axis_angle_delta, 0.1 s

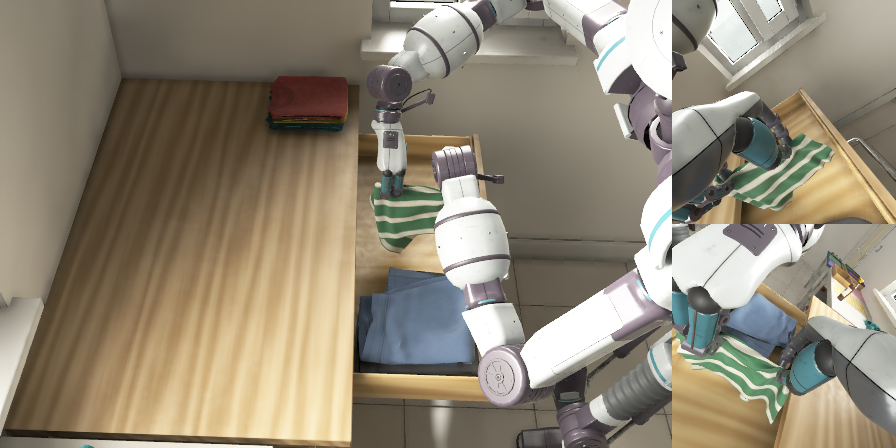R 528 -334 223, 0 -6 -100, 6 100 -6, 0, tips 23 52 151, 31 72 154, 5 71 153. L 387 -326 221, -1 -11 -99, 5 99 -11, 0, tips 24 -53 151, 31 -71 155, 6 -68 153. Base. Camera 682 1061 1618, -1 -67 -74, -100 1 1

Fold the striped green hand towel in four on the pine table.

right position: -0.1 -2.2 -0.5; rotation: -0.98 0.19 0.00 2.5; thumb: 0.2 2.5 -1.1; index: -0.2 -1.8 -0.7; middle: 0.1 -0.8 -0.4
left position: -0.1 -2.1 -0.6; rotation: -1.00 -0.02 0.09 2.7; thumb: 0.2 -2.4 -1.1; index: -0.2 2.1 -0.9; middle: 0.0 0.6 -0.3
base: 0.0 0.0 0.0
